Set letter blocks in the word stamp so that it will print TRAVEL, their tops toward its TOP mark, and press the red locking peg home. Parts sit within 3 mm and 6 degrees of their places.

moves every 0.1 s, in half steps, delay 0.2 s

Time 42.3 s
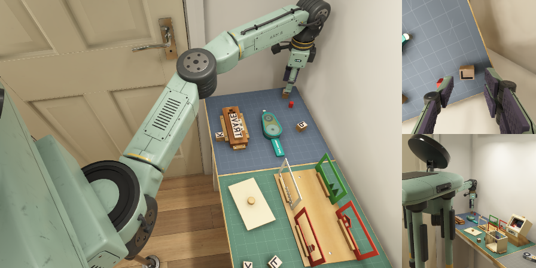C554 R572644409500600500530500596046e494593366

R497518500
R500506500
hold
R500500500500500500477
R500500500
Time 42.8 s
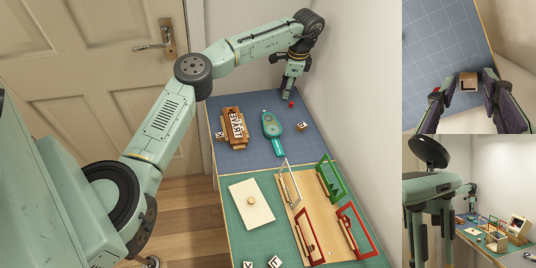C554 R572650409500600500528500596039e492596367

hold
hold
hold
hold
hold
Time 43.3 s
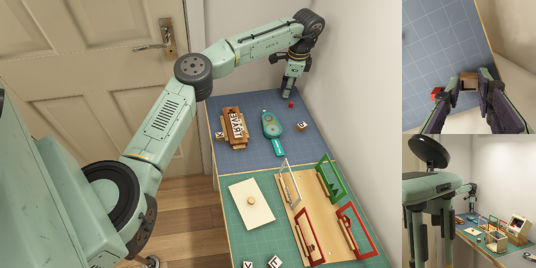C554 R572650409500600500528500596025e492596367

hold
hold
hold
R500472500
R496444498500502500500
R477418489498514501500e482456498
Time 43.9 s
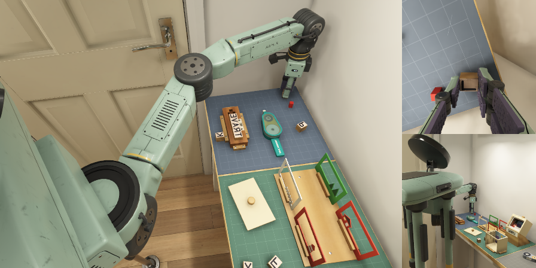C554 R572649409500600500528500596025e493595366

R451420476497532502500e447448508
R419446462495554503500
R395478452491570504500
R381498447490578507500e377496523
R379500444490580510500e384496513
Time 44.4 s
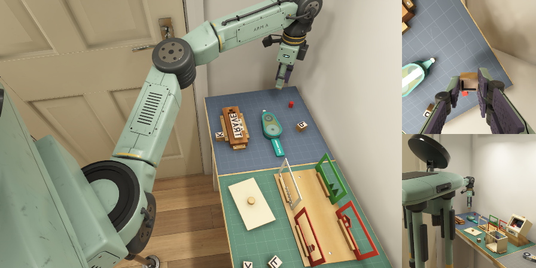C554 R557633402498600498560502580025e475586370

R379500444493580510500e387494504
R383504446493578510500e397504500
R399520454494566509500e412510496
R419534462496554508500e428502492
R455540478496530505500e461488491
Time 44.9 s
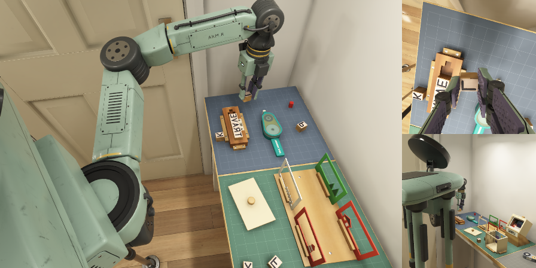C554 R527635388489599498596511525025e446586371

R481540491498514504500e484492494
R494526499
R500510500
hold
hold
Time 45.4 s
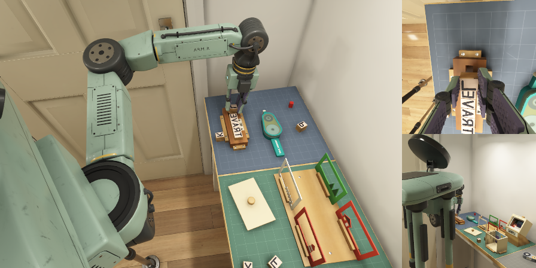C554 R521642385486599499598514511025e441585370

hold
R499504496
R498508494
R498510494
R500508497
R502506499
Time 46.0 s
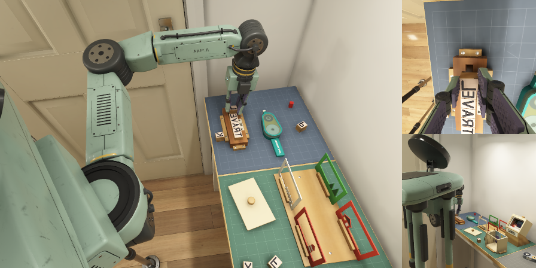C554 R521643384486599499598514511025e440585370

R502504499499500498500
R500504500500500490500
R497506500502500479500
R496506501503500476500
R497508500501500484500
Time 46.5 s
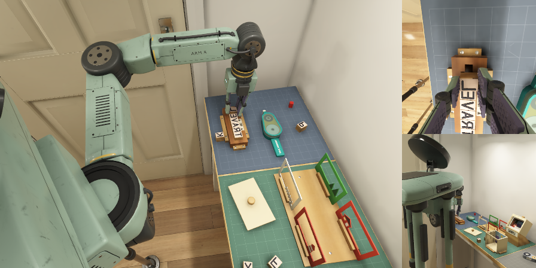C554 R521645384493600499599507511025e436588370

R499508498
R502510499
R500508500
hold
hold
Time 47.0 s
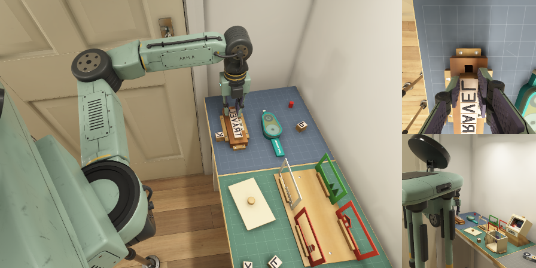C554 R520647384500600500599500511025e432591369

R500500500500500500510
R500500500500500500509
hold
hold
hold
hold
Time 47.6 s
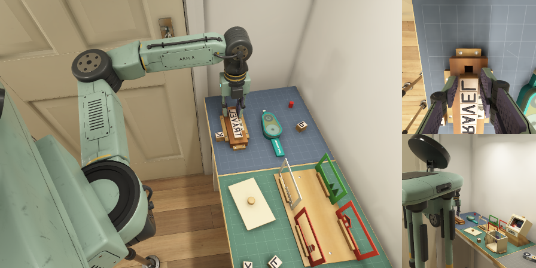C554 R520647384500600500599500511034e431591369

R503472500502500499496e502480496
R514446502504502499500e514464495
R554444511514512500500e551460503
R597464519526524501500e591468511
R625484524533532501500e611476512
R631494525536532499500e609482506
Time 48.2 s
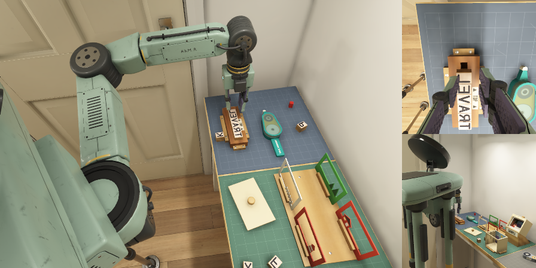C554 R528638386500600507600499505030e441584370

R631498525538532495500e602490502
R633498526537534493500e595494496
R619502523533530491500e580502495
R600506520527526490500e563508495
R568516513520518493500
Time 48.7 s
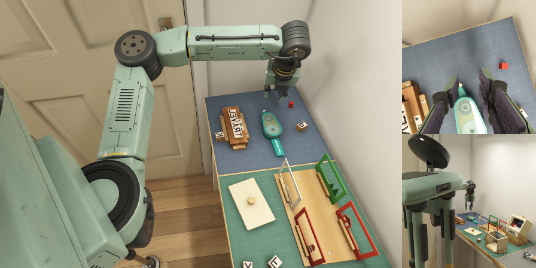C554 R561636392508593535597501476030e468581370

R540522508514512495500
R518518504
hold
hold
hold
